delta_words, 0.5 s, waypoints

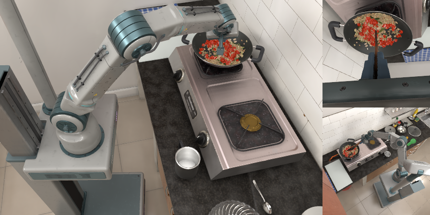R 235 750 921, 20 82 54, -98 17 11, 4. Base. Camera 1100, 0 79 61, 100 1 0

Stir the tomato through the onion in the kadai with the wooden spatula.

R right 0 tipaway 0 close 4 B500500500
